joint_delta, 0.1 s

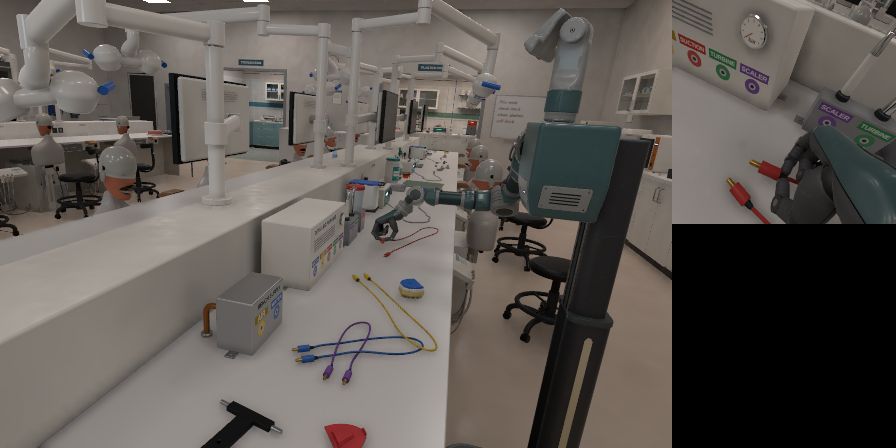R joints 2 52 -3 88 71 -52 -3, 509 -375 901, -1 30 -95, 100 4 0, 0, tips 18 35 106, 19 54 108, 6 43 67, -10 41 60, -21 40 54. Torso joints 816. Base. Camera 284 1121 1385, 26 -93 -27, -96 -28 6

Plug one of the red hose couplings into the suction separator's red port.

R477514539515455508620500t500503499i500498498m500500500r500500500l500500500 B500500500
